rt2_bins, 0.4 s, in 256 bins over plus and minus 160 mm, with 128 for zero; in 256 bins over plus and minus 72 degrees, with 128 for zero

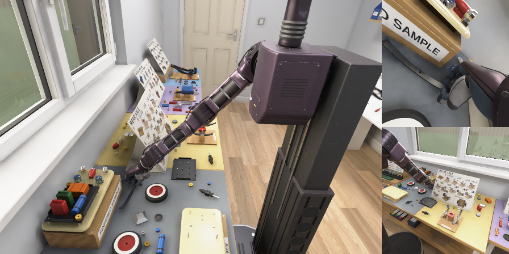R 557 -49 7, 0 0 -100, 98 -21 0, 3, tips 15 26 91, 16 47 92, 6 37 56, -8 34 50, -18 34 45. Base. Camera 320 678 734, 0 -86 -50, -100 -2 3

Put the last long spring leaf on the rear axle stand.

0 119 116 128 128 129 118 255 128 128 128 128 128 128 128 128 128 128 128 128 128 128 128 128 128 128
